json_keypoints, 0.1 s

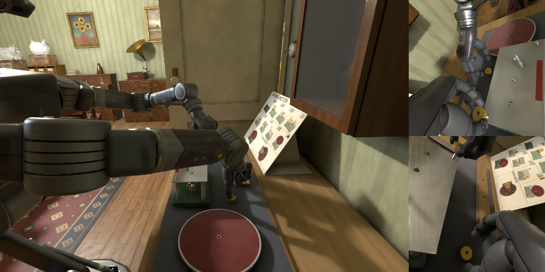R 628 61 54, 0 1 -100, 34 94 1, 44, tips 15 17 124, 24 76 125, 6 76 125, -10 40 66, -21 39 59. L 540 218 130, 2 -1 -100, -66 75 -2, 19, tips 16 -31 124, 23 -65 125, 6 -65 125, -10 -43 56, -22 -42 51. Base. Camera 564 -472 431, -3 94 -35, 100 2 -3
{"right": {"points": [627.7, 58.9, 173.5, 617.3, 30.7, 53.1, 639.1, 90.6, 54.0], "thumb": [14.8, 17.3, 124.0], "index": [23.9, 76.0, 125.1], "middle": [6.0, 75.9, 124.8], "ring": [-10.2, 39.8, 66.1], "little": [-21.1, 39.2, 59.3]}, "left": {"points": [538.3, 219.4, 250.3, 527.2, 232.4, 129.9, 553.0, 202.8, 130.7], "thumb": [15.8, -30.9, 124.1], "index": [23.4, -64.8, 125.2], "middle": [6.1, -65.4, 125.0], "ring": [-9.7, -43.2, 55.7], "little": [-22.0, -41.5, 51.1]}, "base": [0.0, 0.0, 0.000]}

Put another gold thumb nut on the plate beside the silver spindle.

{"right": {"points": [627.6, 59.5, 173.2, 617.2, 31.3, 52.8, 638.9, 91.0, 53.7], "thumb": [14.9, 17.1, 124.0], "ring": [-10.3, 40.6, 66.2], "little": [-20.8, 39.4, 59.2]}, "left": {"points": [538.9, 219.5, 249.8, 532.8, 226.7, 129.6, 548.5, 208.7, 130.1], "thumb": [15.9, -39.5, 121.7], "index": [22.8, -61.5, 124.3], "middle": [6.0, -59.5, 123.0], "ring": [-9.8, -43.4, 55.6], "little": [-21.7, -41.6, 51.1]}}
